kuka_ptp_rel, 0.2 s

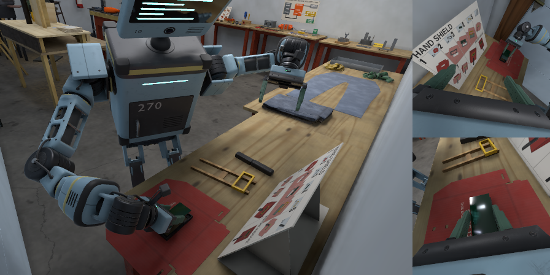R joints 76 30 -54 78 -75 86 -79, 500 -96 869, -33 70 -64, 91 42 -1, 50. L joints 161 86 -111 126 -67 62 -3, 436 294 1160, 49 -54 -68, -72 -70 3, 110. Torso joints 428. Base. Camera 991 -276 1468, -75 41 -52, 44 89 7

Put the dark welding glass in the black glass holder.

R: PTP_REL {A1 -0.03, A2 0.13, A3 0.05, A4 -0.06, A5 0.07, A6 0.08, A7 -0.17}
R: GRIP(42.1)
